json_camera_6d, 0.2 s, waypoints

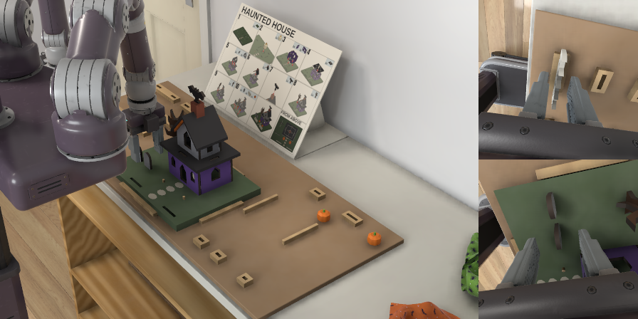R -227 -19 1945, 2 84 54, 80 -33 49, 55. L -465 -127 2149, 2 84 54, 80 -33 49, 28. Base. Camera 1107, -2 -84 -54
{"right": {"position": [-0.227, -0.019, 1.945], "rotation": [-0.595, -0.421, 0.685, 0.804, -0.331, 0.494], "gripper": 0.055}, "left": {"position": [-0.465, -0.127, 2.149], "rotation": [-0.594, -0.421, 0.685, 0.804, -0.330, 0.494], "gripper": 0.028}, "base": [0.000, 0.000, 0.000]}

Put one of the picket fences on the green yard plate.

{"right": {"position": [-0.225, -0.052, 1.908], "rotation": [-0.608, -0.414, 0.677, 0.793, -0.338, 0.506], "gripper": 0.055}, "left": {"position": [-0.465, -0.118, 2.155], "rotation": [-0.595, -0.423, 0.684, 0.804, -0.333, 0.493], "gripper": 0.028}, "base": [0.000, 0.000, 0.000]}
